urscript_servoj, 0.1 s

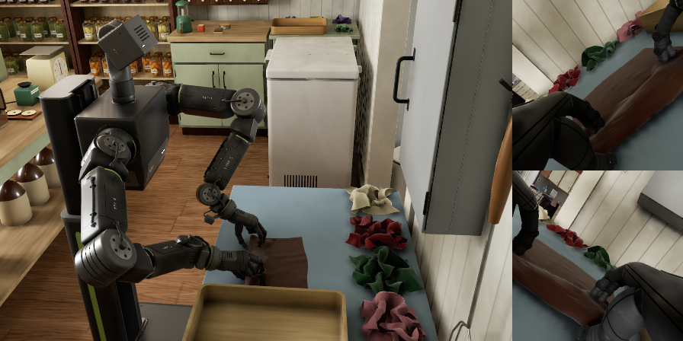R joints 55 70 -107 129 -34 -49 115, 419 -195 785, 40 23 -88, 89 13 44, 39, tips 13 14 105, 20 66 105, 5 66 105, -8 34 55, -18 33 50. L joints 94 -6 -135 115 31 -81 149, 404 -53 776, 19 -10 -98, -98 -4 -19, 33, tips 13 -17 104, 20 -63 105, 5 -62 105, -8 -34 55, -18 -33 50. Torso joints 673. Base. Camera 596 -1253 1675, -13 87 -47, 99 13 -3
servoj([0.9513, 1.2300, -1.8697, 2.2588, -0.5949, -0.8597, 2.0052]) # right
rq_move(131) # right
set_thumb([0.013, 0.014, 0.105]) # right
set_index([0.020, 0.066, 0.105]) # right
set_middle([0.005, 0.066, 0.105]) # right
set_ring([-0.008, 0.034, 0.055]) # right
set_little([-0.018, 0.033, 0.050]) # right
servoj([1.6431, -0.1027, -2.3629, 2.0052, 0.5460, -1.4085, 2.6012]) # left
rq_move(150) # left
set_thumb([0.013, -0.017, 0.104]) # left
set_index([0.020, -0.063, 0.105]) # left
set_middle([0.005, -0.062, 0.105]) # left
set_ring([-0.008, -0.034, 0.055]) # left
set_little([-0.018, -0.033, 0.050]) # left
set_torso([0.673])
set_base([0.000, 0.000, 0.0000])

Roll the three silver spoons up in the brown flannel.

servoj([0.9510, 1.2251, -1.8683, 2.2515, -0.5929, -0.8573, 2.0066]) # right
rq_move(173) # right
set_thumb([0.013, 0.024, 0.104]) # right
set_index([0.019, 0.060, 0.105]) # right
set_middle([0.005, 0.061, 0.104]) # right
set_ring([-0.008, 0.034, 0.054]) # right
set_little([-0.018, 0.033, 0.048]) # right
servoj([1.6375, -0.0928, -2.3589, 2.0037, 0.5398, -1.4090, 2.5916]) # left
rq_move(185) # left
set_thumb([0.013, -0.022, 0.104]) # left
set_index([0.020, -0.059, 0.105]) # left
set_middle([0.005, -0.058, 0.104]) # left
set_ring([-0.008, -0.034, 0.054]) # left
set_little([-0.018, -0.033, 0.049]) # left
set_base([0.000, 0.000, -0.0003])
